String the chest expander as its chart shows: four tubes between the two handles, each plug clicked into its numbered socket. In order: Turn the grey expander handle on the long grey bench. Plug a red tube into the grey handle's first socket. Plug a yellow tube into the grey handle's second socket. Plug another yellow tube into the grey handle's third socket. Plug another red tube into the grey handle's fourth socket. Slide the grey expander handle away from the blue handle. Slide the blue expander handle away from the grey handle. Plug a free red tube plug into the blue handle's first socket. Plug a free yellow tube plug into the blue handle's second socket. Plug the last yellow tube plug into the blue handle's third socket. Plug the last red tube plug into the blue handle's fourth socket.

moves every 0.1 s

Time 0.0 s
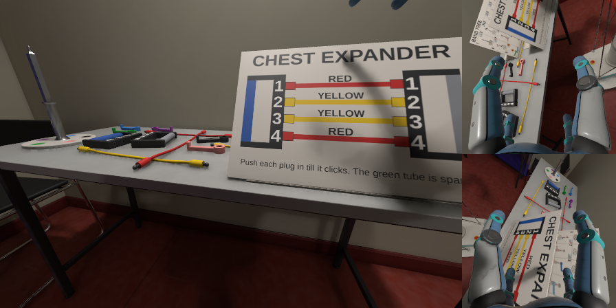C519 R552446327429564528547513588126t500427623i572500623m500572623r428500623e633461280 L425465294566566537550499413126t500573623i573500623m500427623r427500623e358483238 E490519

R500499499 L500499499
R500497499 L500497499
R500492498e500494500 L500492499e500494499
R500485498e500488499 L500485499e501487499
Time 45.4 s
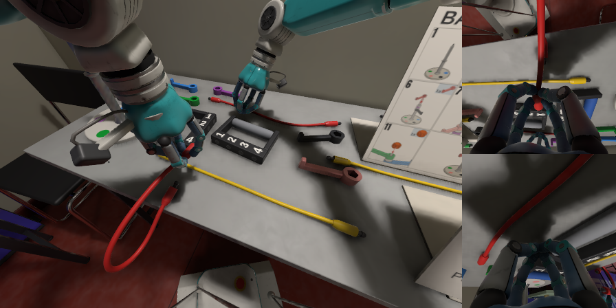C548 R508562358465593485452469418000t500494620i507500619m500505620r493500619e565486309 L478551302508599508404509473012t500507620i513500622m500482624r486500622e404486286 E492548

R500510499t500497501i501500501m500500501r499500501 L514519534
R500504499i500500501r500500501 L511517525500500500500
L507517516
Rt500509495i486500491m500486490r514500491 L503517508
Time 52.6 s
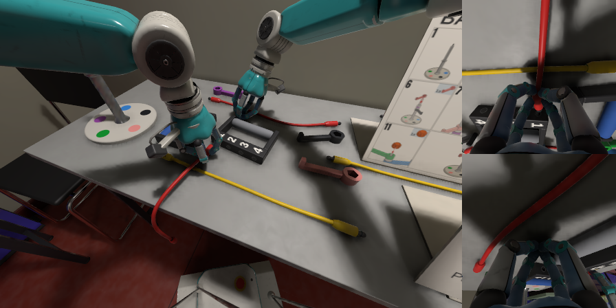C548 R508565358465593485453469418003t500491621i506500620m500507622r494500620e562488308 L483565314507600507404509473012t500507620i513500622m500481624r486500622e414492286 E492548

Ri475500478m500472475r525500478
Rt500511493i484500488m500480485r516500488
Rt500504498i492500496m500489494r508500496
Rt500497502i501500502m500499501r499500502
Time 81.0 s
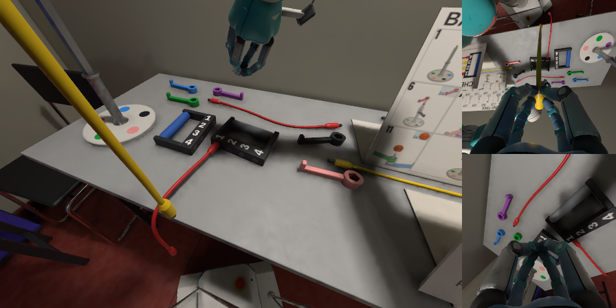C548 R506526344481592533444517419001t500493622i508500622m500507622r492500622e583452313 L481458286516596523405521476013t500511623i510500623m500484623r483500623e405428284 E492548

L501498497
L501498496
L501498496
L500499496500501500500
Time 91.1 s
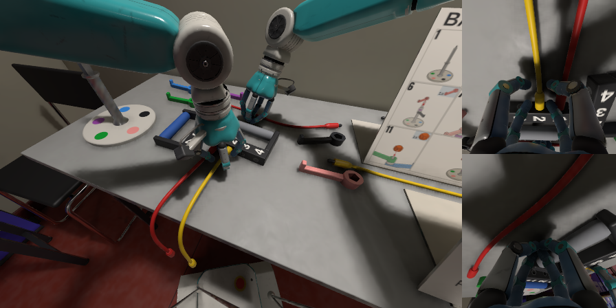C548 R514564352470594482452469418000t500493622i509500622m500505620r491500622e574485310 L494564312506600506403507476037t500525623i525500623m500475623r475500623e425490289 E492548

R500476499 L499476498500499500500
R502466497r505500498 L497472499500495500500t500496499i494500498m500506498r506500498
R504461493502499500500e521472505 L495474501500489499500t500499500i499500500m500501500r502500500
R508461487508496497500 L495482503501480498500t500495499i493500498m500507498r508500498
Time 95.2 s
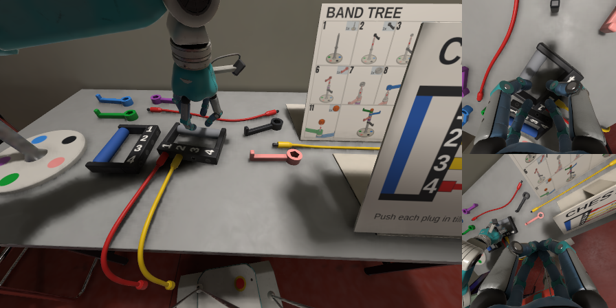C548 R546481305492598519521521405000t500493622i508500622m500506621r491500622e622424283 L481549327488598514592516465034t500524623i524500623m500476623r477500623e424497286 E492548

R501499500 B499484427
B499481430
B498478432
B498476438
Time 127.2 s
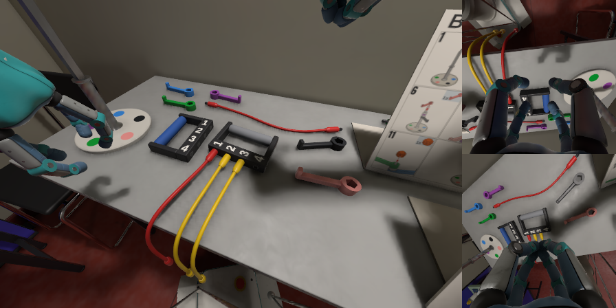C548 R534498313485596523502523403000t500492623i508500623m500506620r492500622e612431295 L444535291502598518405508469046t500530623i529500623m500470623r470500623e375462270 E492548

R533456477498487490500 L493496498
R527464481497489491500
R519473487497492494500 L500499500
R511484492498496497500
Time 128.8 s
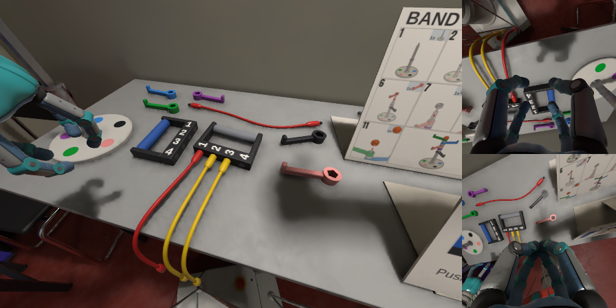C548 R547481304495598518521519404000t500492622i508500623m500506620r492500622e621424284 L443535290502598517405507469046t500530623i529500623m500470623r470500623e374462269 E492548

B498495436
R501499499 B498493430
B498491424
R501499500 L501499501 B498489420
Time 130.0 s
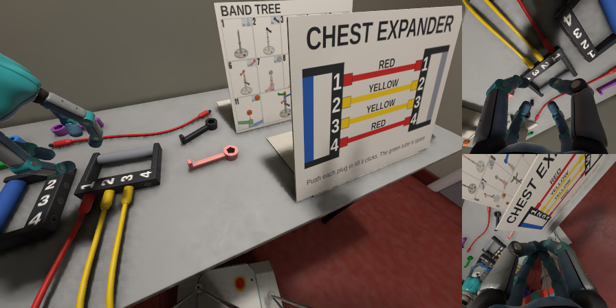C548 R547481304495598518521519404000t500493622i508500623m500506620r492500622e621424283 L443535291502598517405507469046t500530623i529500623m500470623r470500623e374462269 E492548

B501468444
L500499500 B502466456
B503465467
B504464480
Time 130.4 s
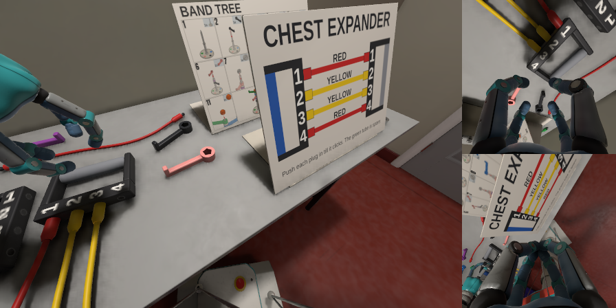C548 R547481304495598518521519404000t500493622i508500623m500506620r492500622e622424283 L443535290502598517405507469046t500530623i529500623m500470623r470500623e374462269 E492548

B504463492
L500499499
R499498499
hold
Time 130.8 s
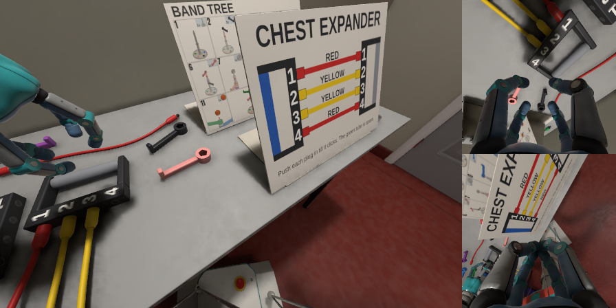C548 R547481304495598518521519404000t500493622i508500623m500506620r492500622e621424283 L443535290502598517405507469046t500530623i529500623m500470623r470500623e374462269 E492548

hold
hold
L500498498
hold
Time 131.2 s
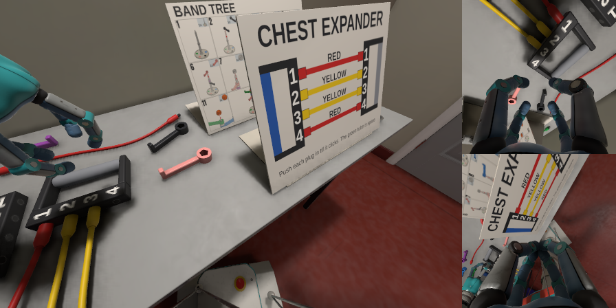C548 R547481304495598518521519404000t500493622i508500623m500506620r492500622e621424283 L443535290502598517405507469046t500530623i529500623m500470623r470500623e374462269 E492548

hold
hold
L502501509502501500500 B500500500
L504504520504501500500
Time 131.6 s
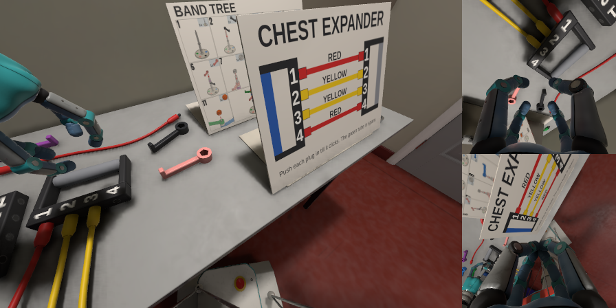C548 R547482304495598518521518404000t500493622i508500623m500506620r492500622e621424283 L443535292502598518405507469046t500530623i529500623m500470623r470500623e374462269 E492548

L507507532505502499500
R499499500 L507511542506502499500
L507513550508502499500
L509512551509502500500
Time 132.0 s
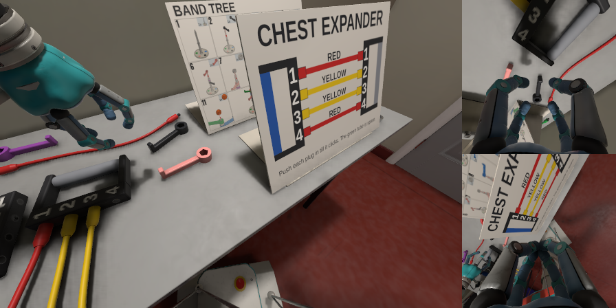C548 R547481305495598518521518404000t500493622i508500623m500506620r492500622e621424283 L446540309504596526404511473046t500530623i529500623m500470623r470500623e379466274 E492548

L511511552505503501500
R501499499 L512512554500503502500
Ri494500497 L511513556496503503500
L511513555494503504500
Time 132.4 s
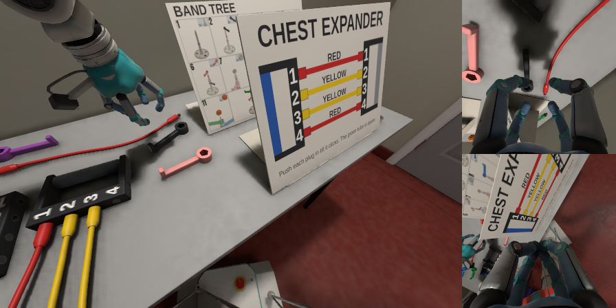C548 R547481305495598518521519404000t500493622i508500623m500506620r492500622e621424283 L451547333502596527403509477046t500530623i529500623m500470623r470500623e392471283 E492548

L509511549493502504500
L507509542494501504500
L505506532496501503500
L504504522497501502500
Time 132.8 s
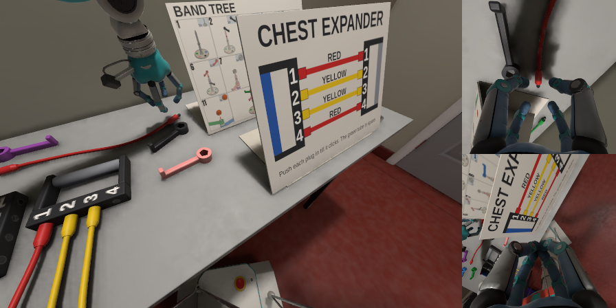C548 R547482304495598518521519404001t500493622i508500623m500506620r492500622e621424283 L454552351498598518402502480046t500530623i529500623m500470623r470500623e410475291 E492548

L501501510
L500499502
hold
hold
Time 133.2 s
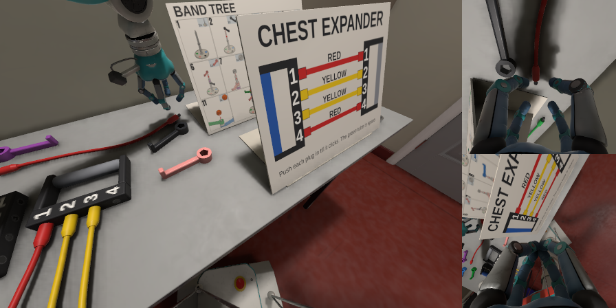C548 R547481304495598518521519404001t500493622i508500623m500506620r492500622e621424283 L455552354497599516402501480046t500530623i529500623m500470623r470500623e414476292 E492548

L497507497499500498500t500499500m500501500r502500500e499503500
L494517495497501495500r501500500e496509497
L493523494496501494500
L493523494496501494500
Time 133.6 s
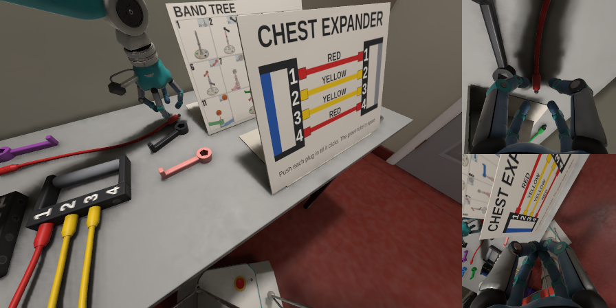C548 R547482304495598518521519404001t500493622i508500623m500506620r492500622e621424283 L453559352503599512402505481044t500529623i529500623m500471623r471500623e413480290 E492548

L496520496
L499515498499500498500
Rr506500497 L500508499
L500502499
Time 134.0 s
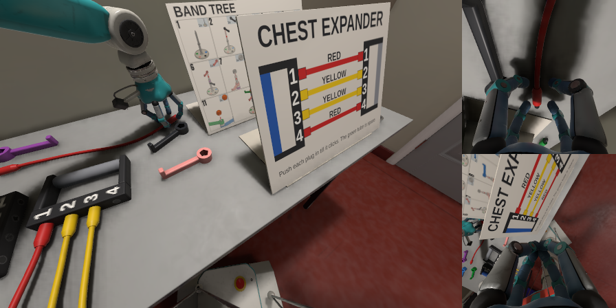C548 R547482304495598518521519404001t500493622i508500623m500506620r492500622e621424283 L452566351507599510402509481044t500529623i529500623m500471623r471500623e414485289 E492548

hold
hold
hold
hold
L500501499
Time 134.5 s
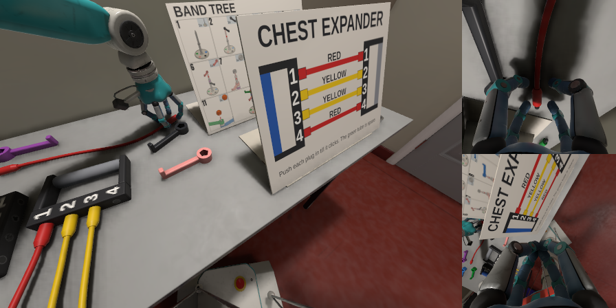C548 R547482304495598518521519404001t500493622i508500623m500506620r492500622e621424283 L452566351507599510402509481044t500529623i529500623m500471623r471500623e414485289 E492548

L500503499
L500504499
L500504500
L500498499i499500500
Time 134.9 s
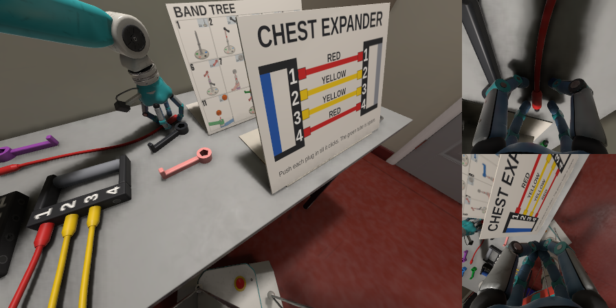C548 R547482304495598518521519404001t500493622i508500623m500506620r492500622e621424284 L452568352507599510402509481043t500528623i529500623m500471623r471500623e415486289 E492548

L500498499
hold
hold
hold
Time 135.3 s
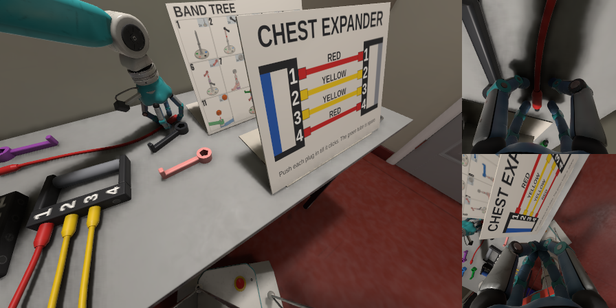C548 R547482304495598518521519404001t500493622i508500623m500506620r492500622e621424284 L452567351507599510402509481044t500529623i528500623m500471623r471500623e414486289 E492548

hold
L500500500
Lt500496500i497500500m500504500r505500500
Lt500495500i496500500m500505500r506500500
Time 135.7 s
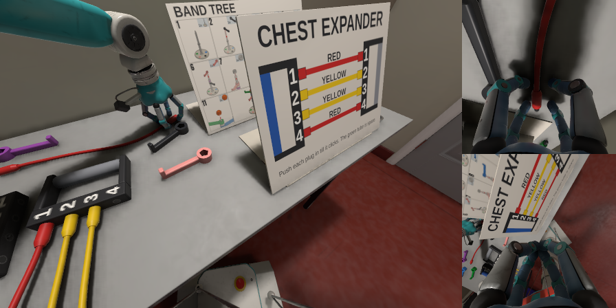C548 R547482304495598518521519404001t500493622i508500623m500506620r492500622e621424284 L452567352507599510402509481041t500527623i527500623m500473623r473500623e415486289 E492548

L500501499i496500500m500505500
Lt500495500i496500500m500505500r506500499
Lt500496500i496500500m500505500r506500499
Lt500496500i496500500m500505500
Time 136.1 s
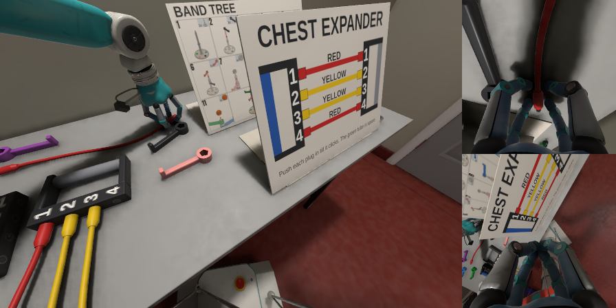C548 R547482304495598518521519404001t500493622i508500623m500506620r492500622e621424284 L452568352507599510402509481029t500521623i523500623m500478623r479500623e415486289 E492548

Lt500496500i496500500m500505500r505500500
Lt500496500i496500500m500505500
Lt500496500i496500500m500500499r499500500
Lt500496500i496500500m500500499
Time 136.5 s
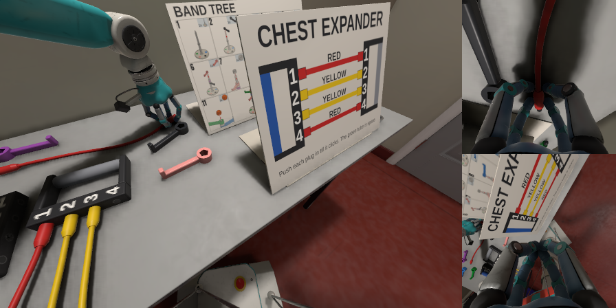C548 R547482304495598518521519404001t500493622i508500623m500506620r492500622e621424283 L452568352507599510402509481023t500517623i518500623m500480623r481500623e415486289 E492548

Lt500496500i496500500
Lt500496500i496500500
Lt500496500i496500500
Lt500499500i499500500
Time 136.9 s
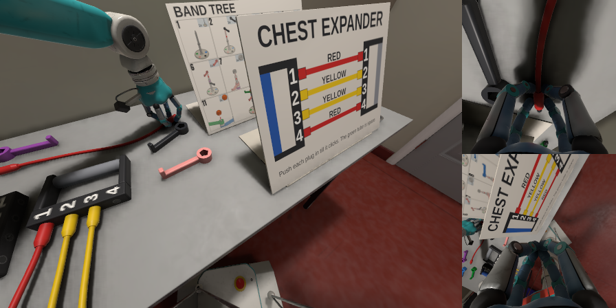C548 R547482304495598518521519404001t500493622i508500623m500506620r492500622e621424284 L452568351507599510402509481020t500514623i516500623m500480623r480500623e415486289 E492548

Lt500490494i486500492m500516493r515500493
Lt500481488i473500482m500529484r528500484
Lt500475482i466500473m500535475r535500475
Lr532500477
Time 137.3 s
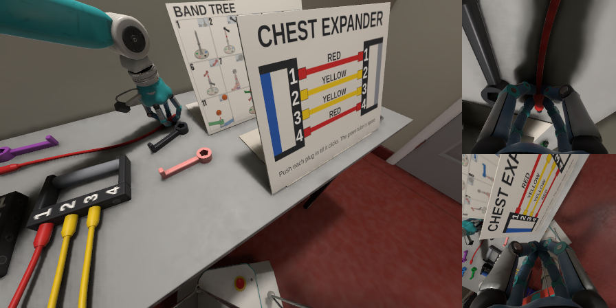C548 R547482304495598518521519404001t500493622i508500623m500506620r492500622e621424283 L452568351507599510402509481014t500511622i513500622m500483622r484500621e415486289 E492548

hold
Lt500479486i470500478m500530479r529500480
Lt500484490i476500485m500524486r523500486
hold
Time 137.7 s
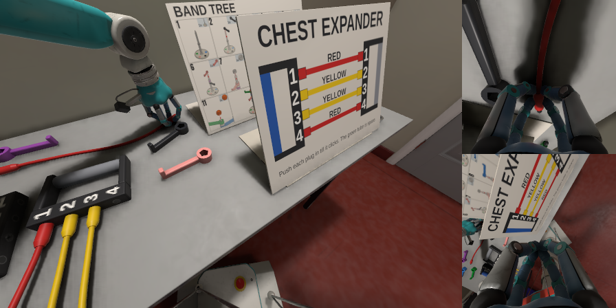C548 R547482304495598518521519404001t500493622i508500623m500506620r492500622e621424283 L452568351507599510402509481015t500511622i513500622m500483622r484500621e415486289 E492548

hold
L500499500500500501500
hold
Lt500482489i474500483m500526484r525500485
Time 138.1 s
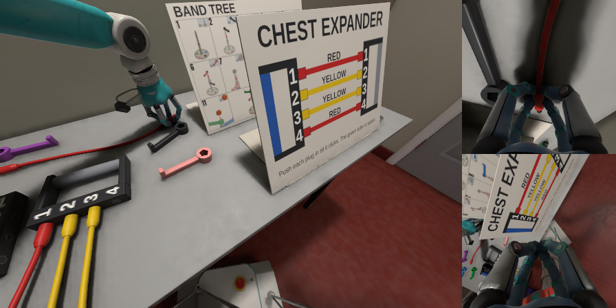C548 R547482304495598518521519404001t500493622i508500623m500506620r492500622e621424284 L452568352506599510402508481015t500512622i514500622m500483622r484500621e415486289 E492548

Lt500483489i476500484m500524485r523500486
Lt500482489i474500483m500526484r525500485
L500500499t500480487i471500480m500529481r528500482
Lt500483489i476500484m500524485r523500486
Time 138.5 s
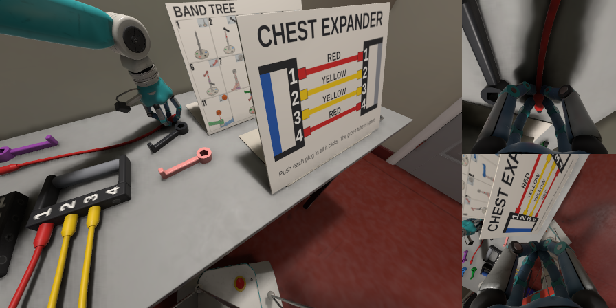C548 R547482304495598518521519404001t500493622i508500623m500506620r492500622e621424284 L452568352506599510402508481015t500511622i513500622m500483622r484500621e415486289 E492548

Lt500481487i473500481m500527482r526500483
L500498499t500478484i469500476m500531477r530500478
L500487499t500477483i468500474m500533476r532500477
L500474499t500479486i470500478m500530480r529500480
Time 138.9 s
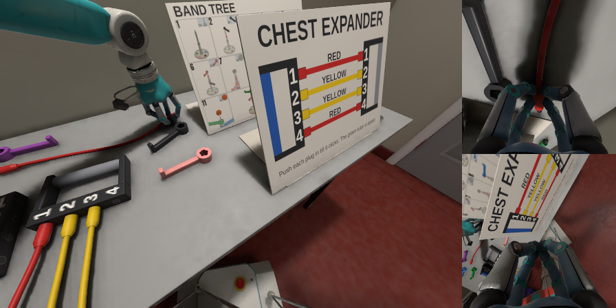C548 R547482304495598518521519404001t500493622i508500623m500506620r492500622e621424283 L452565351506599510402508481014t500511622i513500622m500483622r484500621e414485289 E492548

Rr505500497 L500462499t500484490i476500485m500524486r523500486
L499456496501500500500
L497452493502500500500
L495452490504501500500e474469496
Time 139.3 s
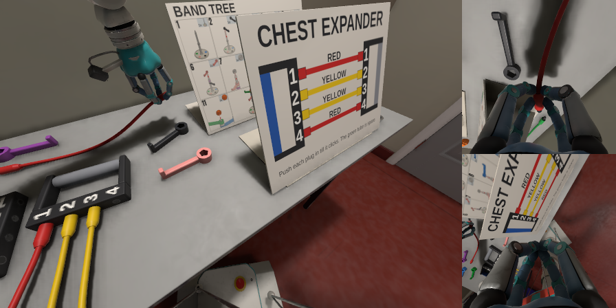C548 R547482305495598518521519404001t500493622i508500623m500507620r492500622e621424283 L451546350506599513402508481015t500511622i513500622m500483622r484500622e406475289 E492548

L494451488504501500500t500482489i474500483m500526484r525500485
L493450487504500500500t500481488i473500481m500527482r526500483
L493450487504500500500t500480487i472500480m500529481r528500482
L493451487504501500500t500478484i469500476m500532477r530500478
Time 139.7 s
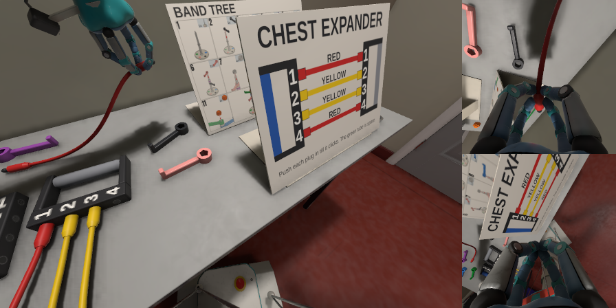C548 R547482305495598518521519404001t500493622i508500623m500507620r492500622e621424283 L448526345506598519402509483015t500511622i513500622m500483622r484500622e395462286 E492548

L493451487504501500500t500479486i470500478m500530479r529500480
L493450487504500500500t500484490i476500485m500524486r523500486e483472487
L493450487504500500500e484471486
L493450487504501500500e486474486
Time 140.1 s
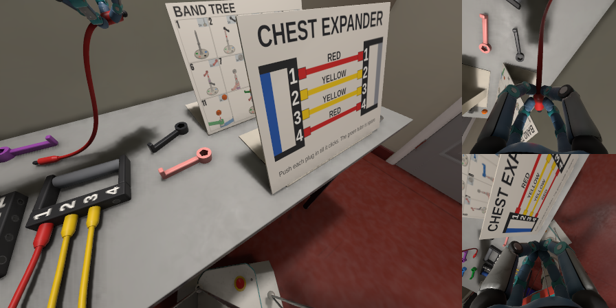C548 R547482305495598518521519404001t500493622i508500623m500507620r492500622e621424283 L445504340506596526402511484015t500511622i513500622m500483622r484500622e387450280 E492548

L493450487505501500500i476500484e488475486
L493452487505500500500e490476486
L495451485505500501500
L498452481505501501500
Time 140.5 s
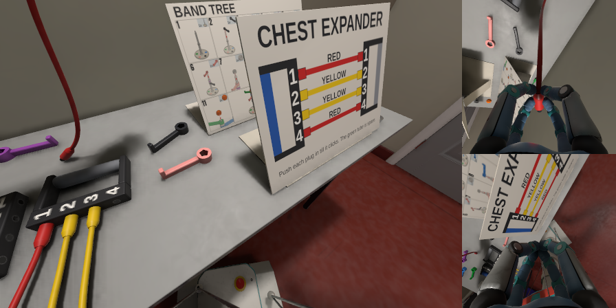C548 R547482304495598518521519404001t500493622i508500623m500507620r492500622e621424283 L442484334506594533402511485015t500511622i513500622m500483622r484500622e382440274 E492548

L502455476505501500500
L507458472503501499500
L513464467500501499500
L519471464497501499500
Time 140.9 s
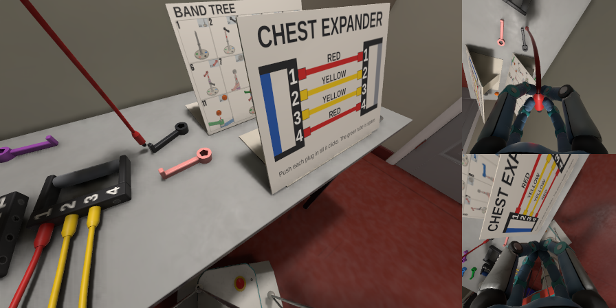C548 R547482304495598518521519404001t500493622i508500623m500507620r492500622e621424284 L445469324507593537402513487015t500511622i513500622m500483622r484500622e380431269 E492548

L524479461495501498500e507482497
L527485460495501498500t500482489i474500483m500526484r525500485
L528490459496501498500
Ri495500497 L530494459495501498500t500481488i473500481m500527482r526500483
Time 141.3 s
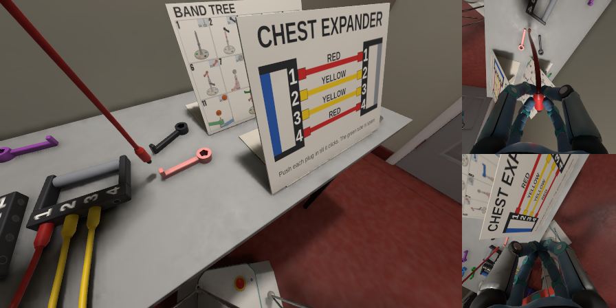C548 R547482304495598518521519404001t500493622i508500623m500507620r492500622e621424284 L457462305510595530402515488015t500511622i513500622m500483622r484500622e384425268 E492548

L530496459495501498500m500528482
L531496460496502498500t500480487i471500480m500529481r528500481
L530496460496502498500e520484505
L528496461495501499500t500481487i473500481m500528482r526500482
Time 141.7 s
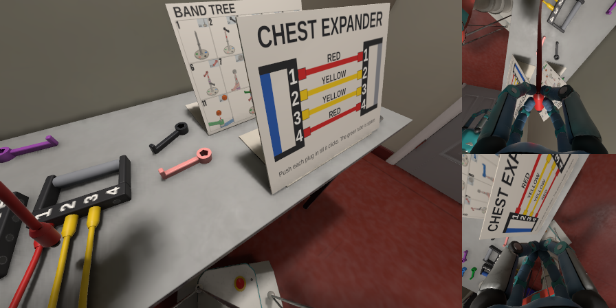C548 R547482304495598518521519404001t500493622i508500623m500507620r492500622e621424284 L470461288513596524402516489015t500511622i513500622m500483622r484500622e391419271 E492548

L522497469496501499500t500483489i476500484m500525485r523500485
L516497479
Ri494500497 L508498489499500499500
hold
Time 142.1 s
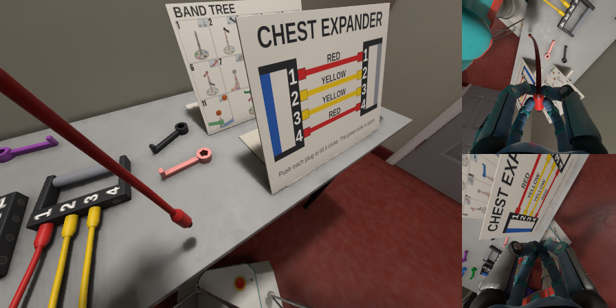C548 R547482304495598518521519404001t500493622i508500623m500507620r492500622e621424284 L476460280514597522402517488015t500511622i513500622m500483622r484500622e397415272 E492548

L500499499499500500500
hold
hold
B500500502
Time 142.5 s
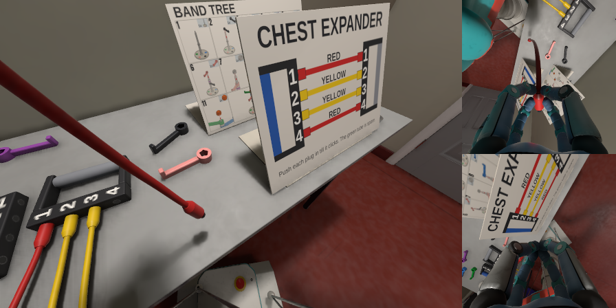C548 R547482304495598518521519404001t500493622i508500623m500507620r492500622e621424284 L476460280514597521402517488015t500511622i513500622m500483622r484500622e397415272 E492548

B500500508
B499500518
B499500529
B499501537
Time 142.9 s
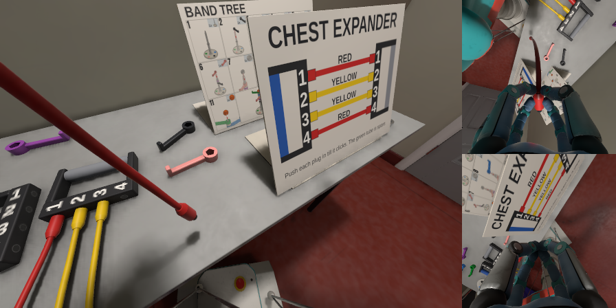C548 R547482304495598518521519404001t500493622i508500623m500507620r492500622e622424282 L476460280514597521402517488015t500511622i513500622m500483622r484500622e398415274 E492548

R499499500 B498502545
B498503553
B498504560
L499499499 B497506566
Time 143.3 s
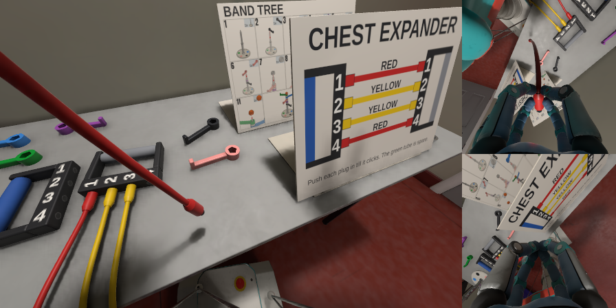C548 R547482305495598518521519404001t500493622i508500623m500507620r492500622e622424281 L476460280514597521402517488015t500511622i513500622m500483622r484500622e398415275 E492548

B497508572
B497509578
R499499500 B497512581
R499499500 B497514582
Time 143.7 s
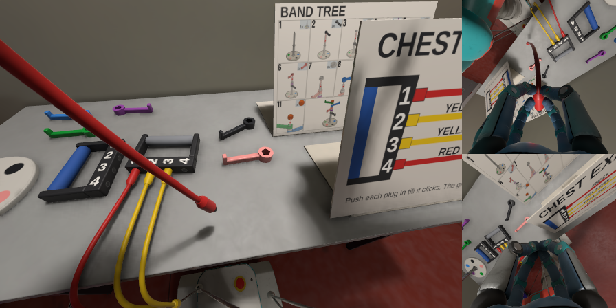C548 R546482305495598518521519404001t500493622i508500623m500507620r492500622e623424280 L476460280514597521402517488015t500511622i513500622m500483622r484500622e398415276 E492548

B496516582
B496519581
B496522582
B497525579
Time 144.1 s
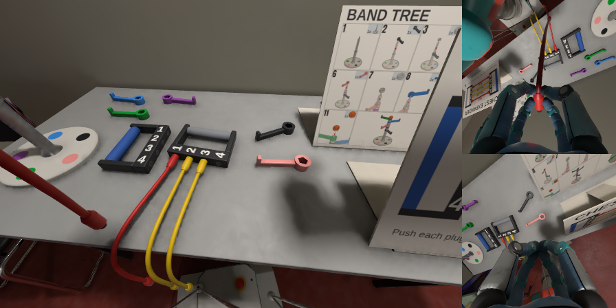C548 R546482305495598518521519404001t500493622i508500623m500507620r492500622e622424281 L476460280514597521402517488015t500511622i513500622m500483622r484500622e398415275 E492548

B497527579
L500498499 B499529576
Rr506500497 B500531572
B502533566
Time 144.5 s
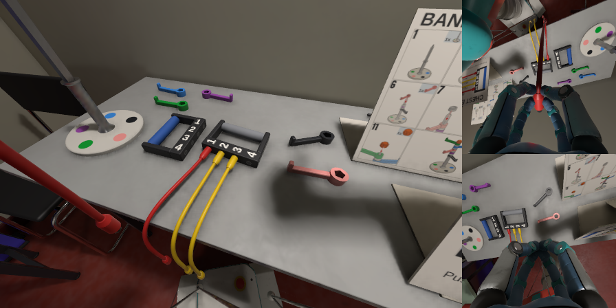C548 R546482305495598518521519404001t500493622i508500623m500507620r492500622e622424281 L476460280514597521402517488015t500511622i513500622m500483622r484500622e398415275 E492548

B503535555
B504537540
B504538525
B503539516
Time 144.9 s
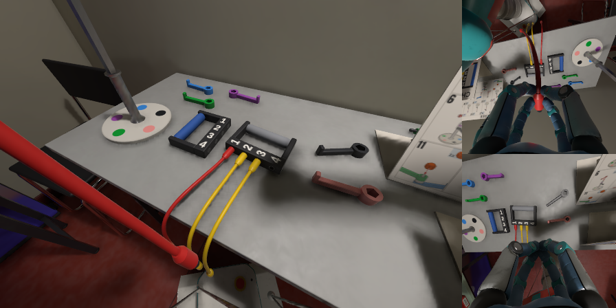C548 R546482305495598518521518404001t500493622i508500623m500507620r492500622e621424283 L476460280514597521402517488015t500511622i513500622m500483622r484500622e397415272 E492548

R501498498 B502540511
B502541510
hold
R500499499
